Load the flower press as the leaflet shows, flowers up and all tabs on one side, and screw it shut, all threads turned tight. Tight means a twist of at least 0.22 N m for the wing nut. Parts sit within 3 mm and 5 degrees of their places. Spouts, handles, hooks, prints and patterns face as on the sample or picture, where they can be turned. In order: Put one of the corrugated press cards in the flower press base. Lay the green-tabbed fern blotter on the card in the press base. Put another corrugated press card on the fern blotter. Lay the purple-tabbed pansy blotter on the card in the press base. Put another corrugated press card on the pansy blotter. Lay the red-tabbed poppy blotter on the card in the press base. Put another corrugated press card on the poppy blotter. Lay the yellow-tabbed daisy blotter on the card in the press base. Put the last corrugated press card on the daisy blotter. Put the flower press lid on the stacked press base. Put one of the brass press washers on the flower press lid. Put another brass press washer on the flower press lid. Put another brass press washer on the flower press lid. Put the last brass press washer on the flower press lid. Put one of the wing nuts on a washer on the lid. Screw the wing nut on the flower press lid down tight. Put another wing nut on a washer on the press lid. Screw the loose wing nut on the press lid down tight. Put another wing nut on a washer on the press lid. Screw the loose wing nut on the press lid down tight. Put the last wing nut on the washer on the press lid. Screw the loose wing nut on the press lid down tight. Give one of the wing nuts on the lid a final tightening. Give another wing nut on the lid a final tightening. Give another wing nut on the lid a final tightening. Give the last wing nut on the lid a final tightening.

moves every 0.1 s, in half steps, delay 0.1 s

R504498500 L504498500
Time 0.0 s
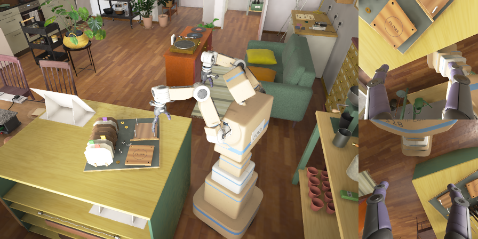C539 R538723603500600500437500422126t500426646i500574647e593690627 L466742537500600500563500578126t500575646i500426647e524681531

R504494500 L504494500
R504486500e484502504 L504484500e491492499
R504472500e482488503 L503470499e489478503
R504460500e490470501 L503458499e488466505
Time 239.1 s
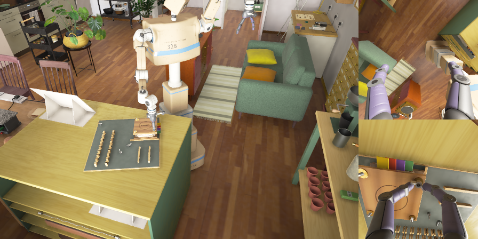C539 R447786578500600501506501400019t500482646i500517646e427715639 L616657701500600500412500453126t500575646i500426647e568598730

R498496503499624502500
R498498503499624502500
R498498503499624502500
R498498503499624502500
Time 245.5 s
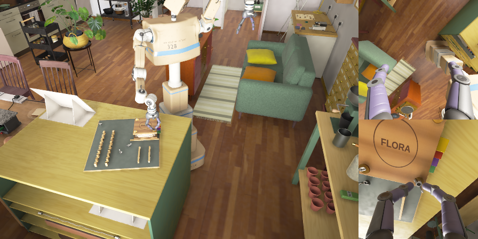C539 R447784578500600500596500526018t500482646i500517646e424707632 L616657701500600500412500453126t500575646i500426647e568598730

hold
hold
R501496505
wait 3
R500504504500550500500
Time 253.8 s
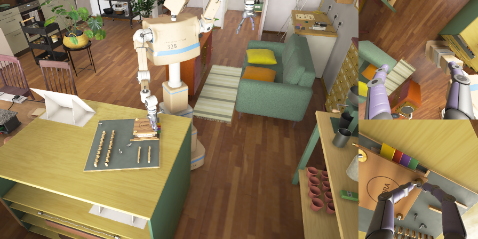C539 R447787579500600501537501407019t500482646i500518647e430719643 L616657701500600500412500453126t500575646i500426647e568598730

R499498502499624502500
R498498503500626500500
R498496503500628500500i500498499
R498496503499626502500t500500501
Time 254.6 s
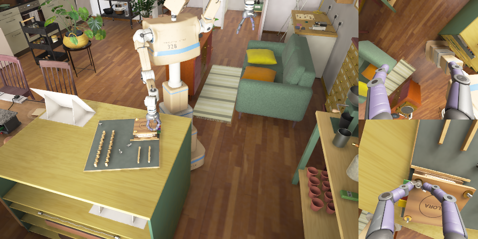C539 R448787578501600500401501485019t500482647i500517646e437718644 L616657701500600500412500453126t500575646i500426647e568598730

R500480504500436500500
R498476503499384502500
R496476502499372502500i500499499
R497482501500372500500i500501500
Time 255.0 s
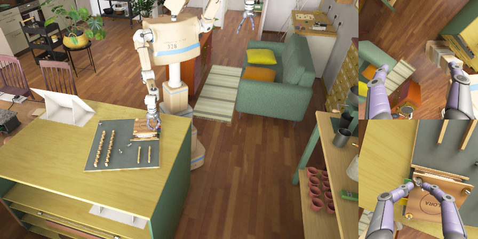C539 R448784579500600500406500465017t500482646i500515647e436719645 L616657702500600500412500453126t500575646i500426647e568598730

R499486502501372498500i500502500
R499492502501372498500
R499494502500374500500
R499496502500374500500
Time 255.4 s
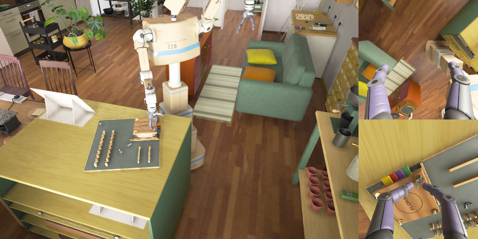C539 R448782579500600500470500405018t500482646i500516646e433720646 L616657701500600500412500453126t500575646i500426647e568598730

R498496503500374500500
R498498503501376498500
R499498502501376498500
R499496502501376498500
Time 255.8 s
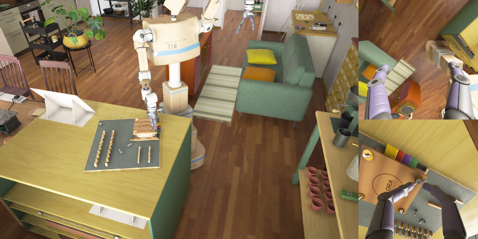C539 R448782579500600500557500418018t500482646i500517646e431719644 L616657701500600500412500453126t500575646i500426647e568598730

R499498502500374500500
R499510502500376500500
R498518503500384500500
R497514505501426498500
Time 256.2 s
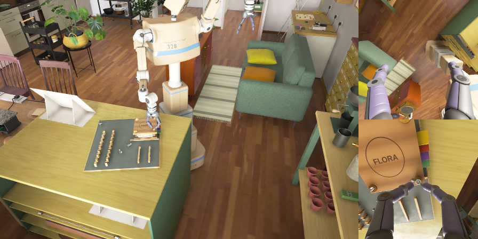C539 R448783578500600500600500493018t500482646i500517646e428716639 L616657701500600500412500453126t500575646i500426647e568598730

R498502503501472498500
hold
R500496504500500500500
R500498504500508500500
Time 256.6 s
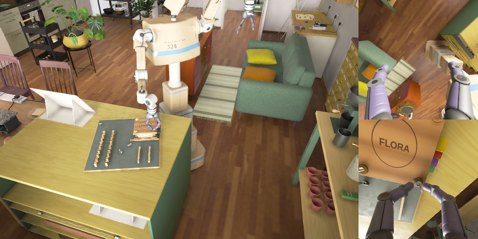C539 R447785578500600500597500526018t500482646i500517646e426713637 L616657701500600500412500453126t500575646i500426647e568598730

R500504504500550500500
R499510502500596500500
R500508504500622500500
R500502504499628502500
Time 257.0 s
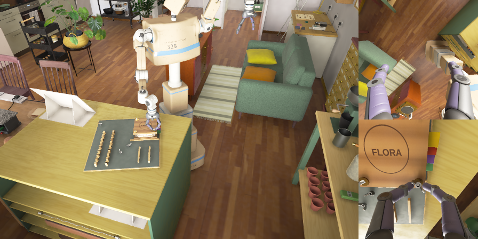C539 R447786578500600501600500494019t500482646i500517646e427715639 L616657701500600500412500453126t500575646i500426647e568598730

R500498504499628502500
R501498503499626502500t500501501
R498498503500626500500
R498498503498624499500
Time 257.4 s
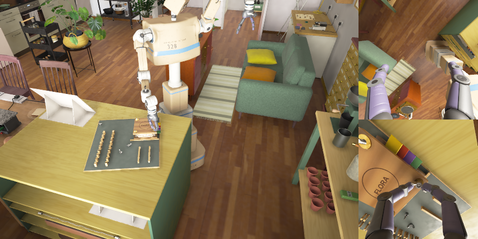C539 R448787578500600501556501417019t500482646i500517647e430719643 L616657701500600500412500453126t500575646i500426647e568598730

R499498502499626502500t500501500
R499498502499626502500
R498496503499626502500i500499500
R498496503499628502500
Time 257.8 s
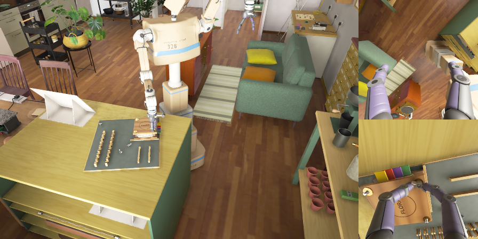C539 R448787578500600500472500404019t500482647i500518647e434720645 L616657702500600500412500453126t500575646i500426647e568598730

R498498503500628500500
R498498503500626500500i500498500
R498498503500626500500
R498496503501610503500
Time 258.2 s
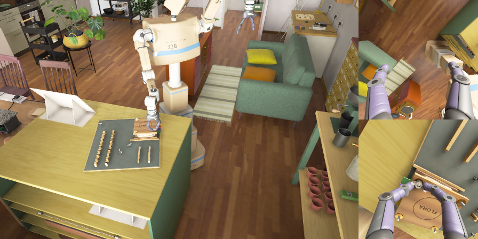C539 R448787578501600500407501463018t500483647i500517647e438718644 L616657701500600500412500453126t500575646i500426647e568598730

R498488503501528503500
R498480503499434502500
R498476503500384500500
R497476505500372500500i500500499
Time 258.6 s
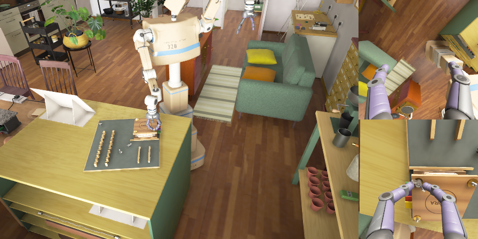C539 R448785578500600500401500487017t500483646i500516647e439717643 L616657701500600500412500453126t500575646i500426647e568598730

R498482503500374500500i500501500
R497486501501374498500i500501500
R499492502501374498500
R499494502501374498500
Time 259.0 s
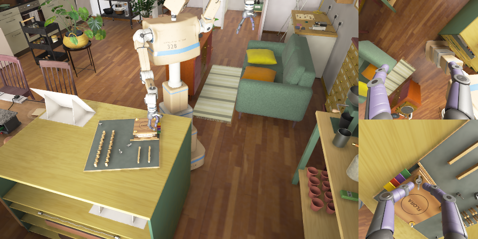C539 R448782579499600500450500414017t500483646i500517647e434720645 L616657702500600500412500453126t500575646i500426647e568598730

R498496503500376500500
R497496501500374500500
R498498503501372498500
R499498502501374498500
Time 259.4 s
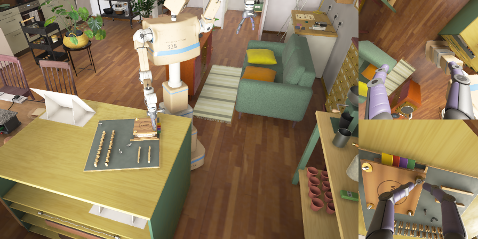C539 R447782579499600500536500407018t500483646i500517647e432720645 L616657701500600500412500453126t500575646i500426647e568598730

R499498502501372498500
R499498502501374498500
R499508502500376500500e481472468
R500520504500390500500
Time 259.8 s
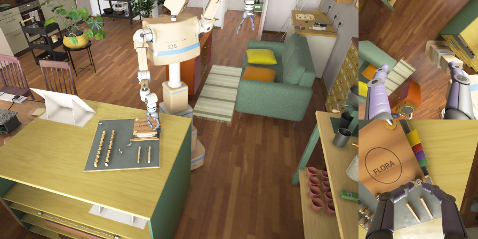C539 R447782578500600500595500470018t500483646i500517647e430718642 L616657701500600500412500453126t500575646i500426647e568598730

R497522505501474498500
R498518503501566498500
R500508504500616500500
R500500504500628500500
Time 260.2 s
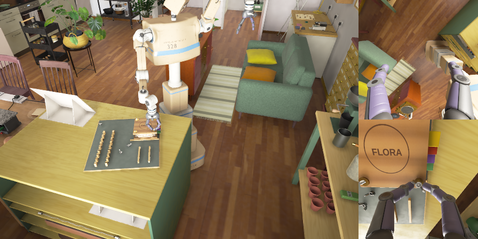C539 R447787578500600501600500494018t500483646i500517647e428716640 L616657701500600500412500453126t500575646i500426647e568598730

R500498504498630499500
R500498504499626502500
R501498503499626502500t500500499
R499498502499626502500
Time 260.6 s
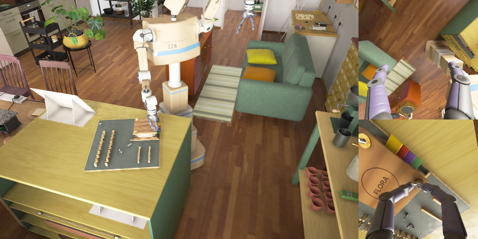C539 R447787579500600501557500418019t500483646i500518647e431719644 L616657702500600500412500453126t500575646i500426647e568598730

R498498503500624500500
R498496503500626500500i500499500
R498496503499626502500
R498498503499626502500
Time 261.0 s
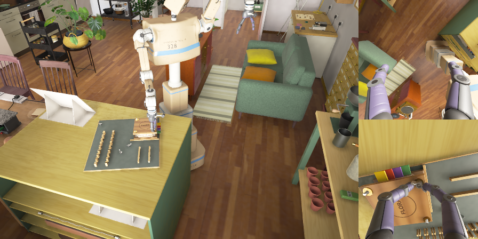C539 R448787579501600501471501404019t500482646i500518647e434719645 L616657701500600500412500453126t500575646i500426647e568598730

R498498503499626502500i500498499
R498498503500626500500
R498496503500624500500
R498496503502620501500
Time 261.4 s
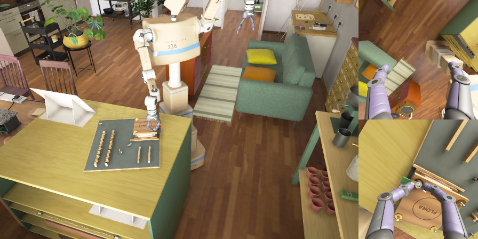C539 R448787578501600500407500463018t500483646i500517646e439717643 L616657701500600500412500453126t500575646i500426647e568598730

R500496504501576503500t500500501
R500496504499530502500
hold
Ri500499500
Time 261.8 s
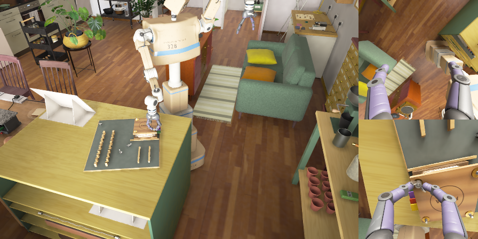C539 R448787578500600500402500519018t500482646i500517646e443713640 L616657701500600500412500453126t500575646i500426647e568598730

R500496504500490500500
R498488503500450500500
R498480503500404500500
R498476503500378500500
